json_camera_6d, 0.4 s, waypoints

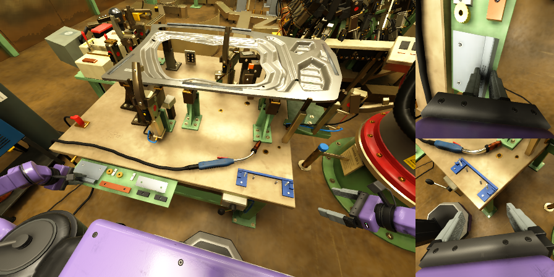R 424 219 550, -42 7 90, 75 -52 40, 94. L -593 188 742, 12 31 94, -22 93 -28, 23. Base. Head 14 53. Camera 706, 0 -60 -80
{"right": {"position": [0.424, 0.219, 0.550], "rotation": [-0.502, -0.849, -0.168, 0.754, -0.524, 0.395], "gripper": 0.094}, "left": {"position": [-0.593, 0.188, 0.742], "rotation": [0.967, 0.179, -0.180, -0.224, 0.935, -0.276], "gripper": 0.023}, "base": [0.000, 0.000, 0.000], "head": [0.243, 0.924]}

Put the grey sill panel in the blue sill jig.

{"right": {"position": [0.424, 0.219, 0.550], "rotation": [-0.502, -0.849, -0.168, 0.754, -0.524, 0.395], "gripper": 0.094}, "left": {"position": [-0.592, 0.176, 0.726], "rotation": [0.967, 0.179, -0.180, -0.224, 0.935, -0.275], "gripper": 0.000}, "base": [0.000, 0.000, 0.000], "head": [0.243, 0.924]}
